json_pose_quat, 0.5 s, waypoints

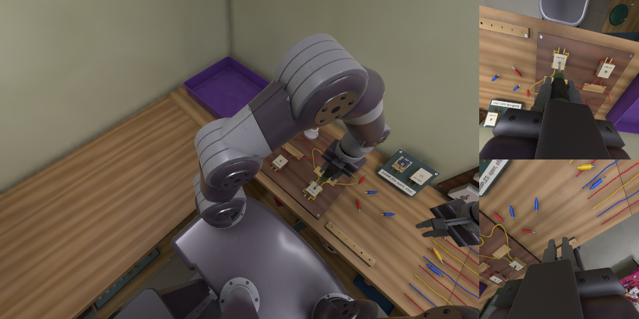R 426 -255 172, 0 0 -100, -45 -89 0, 14. L 383 34 170, 0 -1 -100, -1 100 -1, 31. Base. Camera -13 45 749, 34 34 -88, 71 -70 0
{"right": {"position": [0.426, -0.255, 0.172], "rotation": [0.001, 0.973, -0.230, 0.002], "gripper": 0.014}, "left": {"position": [0.383, 0.034, 0.170], "rotation": [0.002, -0.003, 1.000, -0.003], "gripper": 0.031}, "base": [0.000, 0.000, 0.000]}

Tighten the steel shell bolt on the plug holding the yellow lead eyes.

{"left": {"position": [0.384, 0.034, 0.171], "rotation": [0.002, 0.035, 0.999, -0.001], "gripper": 0.021}}
